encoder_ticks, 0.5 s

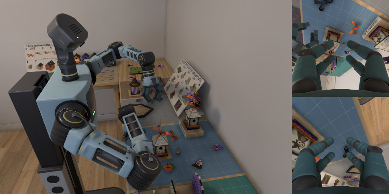R joints 63 30 -89 132 -128 82 132, 305 21 932, 16 26 -95, -85 53 0, 25, tips 19 -21 131, 19 20 131, -19 21 131, -19 -21 131. L joints 105 54 -92 121 -77 76 89, 420 118 1098, 11 -30 -95, 93 37 0, 25, tips 19 21 131, 19 -21 131, -19 -20 131, -19 20 131. Torso joints 746. Base. Camera 249 -726 1636, 13 85 -52, 99 -16 -1
2766,2390,1033,3545,590,2983,3552,25,19,-21,131,19,20,131,-19,21,131,-19,-21,131,3238,2661,999,3421,1168,2910,3055,25,19,21,131,19,-21,131,-19,-20,131,-19,20,131,746,0,0,2048

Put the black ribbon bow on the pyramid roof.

2753,2138,1035,3265,572,2970,3558,25,19,-20,131,19,20,131,-19,20,131,-19,-20,131,3186,2947,982,3421,1104,2920,2974,25,19,21,131,19,-21,131,-19,-20,131,-19,21,131,746,0,0,2048
